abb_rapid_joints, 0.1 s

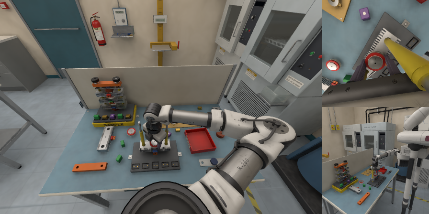R joints 56 94 -95 137 -91 82 116, 567 69 87, 1 1 -100, -59 -81 -2, 52. Torso joints 670. Base. Camera 252 8 646, 72 7 -69, 9 -100 0
MoveAbsJ [56.4,94.2,-95.3,136.5,-91.3,82.5,116.1], vmax, fine, tool0;
g_MoveTo 52.4;
Set_torso [669.8];
Set_base [0.0,0.0,0.0];

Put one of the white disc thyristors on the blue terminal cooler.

MoveAbsJ [56.3,94.2,-95.3,136.5,-91.3,82.5,116.1], vmax, fine, tool0;
g_MoveTo 67.4;
Set_base [-0.1,0.1,0.0];
